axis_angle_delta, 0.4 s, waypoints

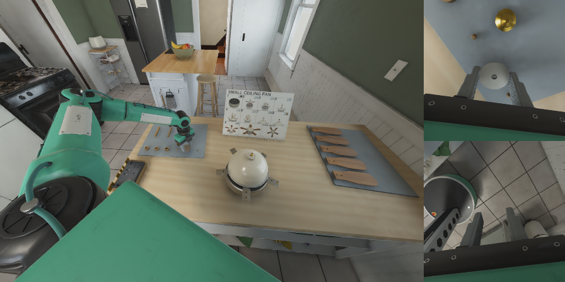R 242 -562 301, 0 0 -100, -2 -100 0, 38. L 552 465 40, 0 0 -100, 98 -18 -1, 46. Base. Head 30 45. Camera 124 41 677, 61 35 -71, 50 -87 0

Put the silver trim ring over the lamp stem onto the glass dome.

right position: 0.0 0.0 0.0
left position: -0.4 -10.8 9.9; rotation: -0.85 -0.39 0.35 0.1; gripper: 3.7
base: 0.0 0.0 0.0
